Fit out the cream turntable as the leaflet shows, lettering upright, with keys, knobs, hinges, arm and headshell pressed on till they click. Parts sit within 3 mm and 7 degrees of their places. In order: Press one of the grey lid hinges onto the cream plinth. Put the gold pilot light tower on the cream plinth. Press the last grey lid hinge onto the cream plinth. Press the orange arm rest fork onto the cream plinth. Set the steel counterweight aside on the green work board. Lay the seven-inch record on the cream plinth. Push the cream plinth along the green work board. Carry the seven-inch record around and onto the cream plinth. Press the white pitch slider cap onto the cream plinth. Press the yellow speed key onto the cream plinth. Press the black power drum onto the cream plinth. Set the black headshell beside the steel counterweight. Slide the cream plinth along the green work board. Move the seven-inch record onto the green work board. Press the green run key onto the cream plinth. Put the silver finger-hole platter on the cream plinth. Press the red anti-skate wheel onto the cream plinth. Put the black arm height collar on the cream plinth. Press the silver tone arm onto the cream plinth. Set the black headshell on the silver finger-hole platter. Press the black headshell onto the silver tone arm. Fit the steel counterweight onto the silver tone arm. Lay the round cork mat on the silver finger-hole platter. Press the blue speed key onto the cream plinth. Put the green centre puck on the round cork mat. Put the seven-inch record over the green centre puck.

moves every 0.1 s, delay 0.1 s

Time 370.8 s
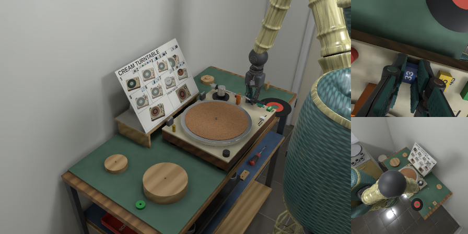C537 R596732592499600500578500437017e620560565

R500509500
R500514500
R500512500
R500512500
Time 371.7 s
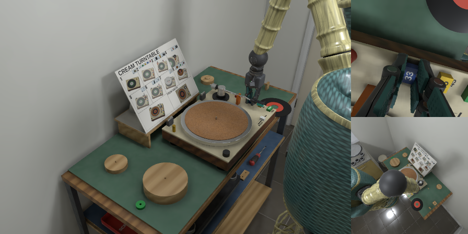C537 R596733592500600500578500437018e619560565

R500499500500500500500
hold
R500496499
R500485499
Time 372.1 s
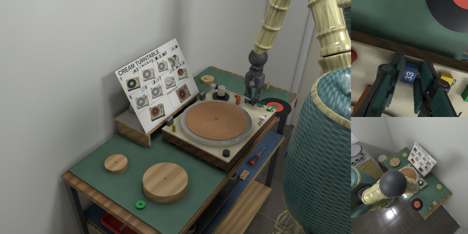C537 R596733592500600499577500437027e620560565

R500470499e522481481
R498454497e531472470
R494448491500500500527e530470462
R481461478e509477462
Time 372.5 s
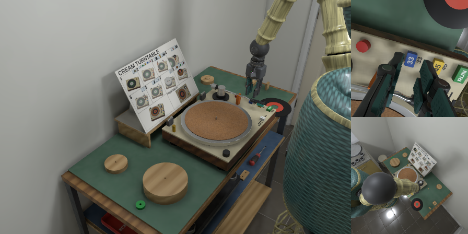C537 R595718591499600500577500437027e628552557

R467480464e485486467
R459497457500500499500e468493474
R458505455
R459508454
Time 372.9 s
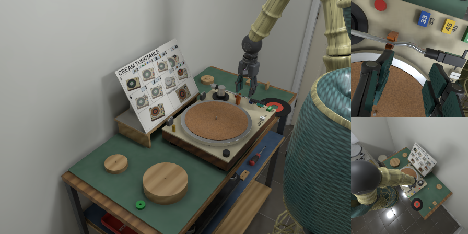C537 R581711576500600500577500437054e624545542

R459508454
R458509453
R458510453e463506479
R458509454e465507479
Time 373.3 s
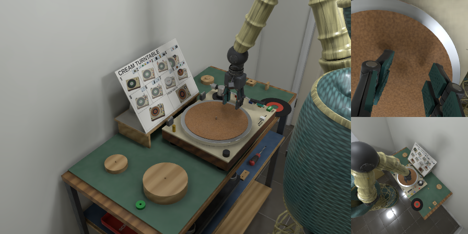C537 R561715554500600500577500436054e601546528

R458509454e466508477
R458509454e467509474
R458509453e468510473
R458509453e469510473
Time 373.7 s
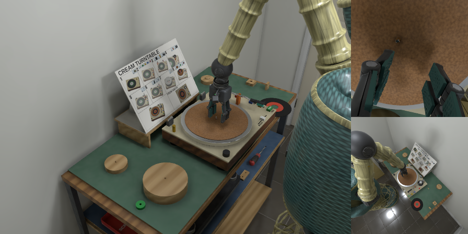C537 R545718537500600500577500437054e590549518

R458509454e471512472
R457509454e472513471
R458509454500500500500e473514470
R457509453
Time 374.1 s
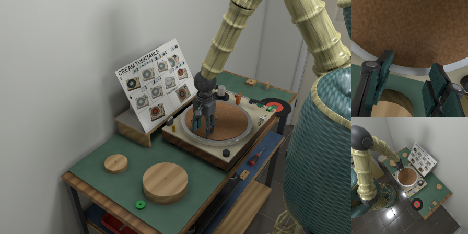C537 R524721515501600501577500437054e574555500

R458509453
R458509453e478516484
R458509454e479517501
R457509455e478519507
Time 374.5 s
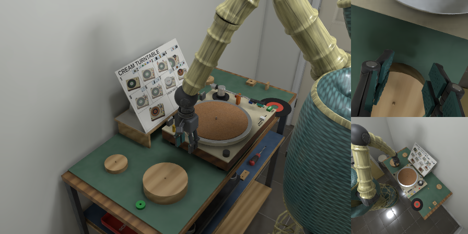C537 R506725495501600501577500437054e564562492

R457509454e477522509
R458509453e476524507
R458509453e475526503
R458508454e474528502
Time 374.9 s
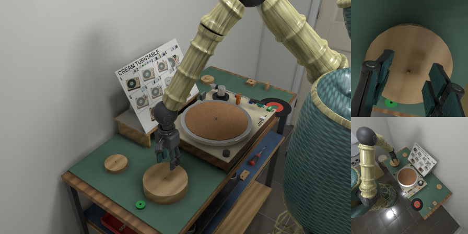C537 R488729476501600501577500436054e553572493

R458508455e474529498
R458509455e474532497
R461512456e473536500
R471520467e475536502
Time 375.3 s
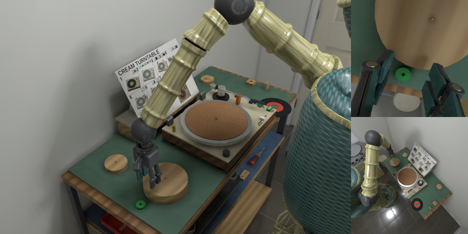C537 R472732459501600501577500436054e545581492

R482527481e479532501
R492530492e484527503
R498526498e488521503
R501516500e494511501
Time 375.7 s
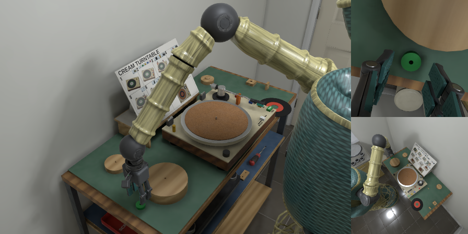C537 R465743451501600500577499436054e536596493

Re498503500
hold
hold
hold
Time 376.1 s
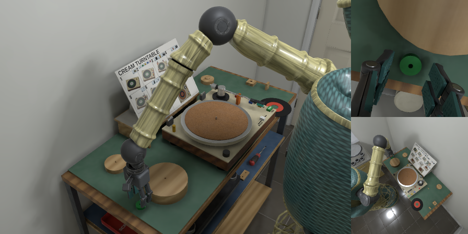C537 R465745451500600500577500436054e534598493

hold
R500500500
R499500501
hold
hold
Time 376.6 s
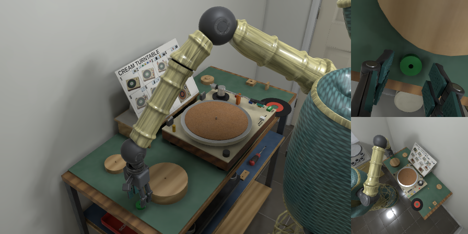C537 R465746452500600500577500436054e534598493

hold
R501509497
R501517496500499500500e493514500
R500520497e492516502
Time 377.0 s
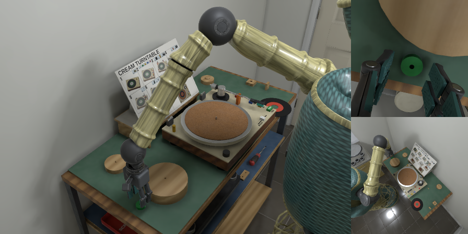C537 R465748451500600500577500437054e533601493

R499517500e493513500
R501510500e496507498
R501503499e499502499
Re500500499
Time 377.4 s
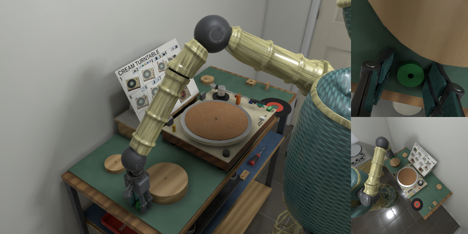C537 R465754451500600500578500437054e531605493

hold
R500500500500500500460
R500499500500500500460
R500499500500500500460
